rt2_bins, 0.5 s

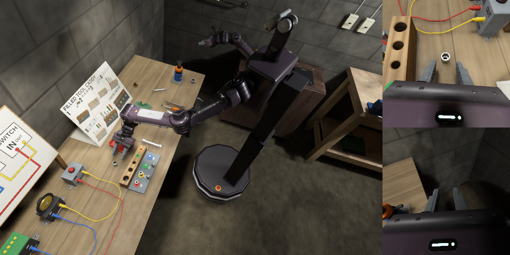R 643 -279 221, 83 3 -56, 3 -100 -1, 30. L 407 716 53, -19 69 -70, 97 26 0, 44. Base. Camera -160 976 1100, 31 -52 -79, -76 -64 13

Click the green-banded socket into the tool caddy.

0 128 128 128 128 128 128 185 121 150 105 135 130 128 153 128 128 128
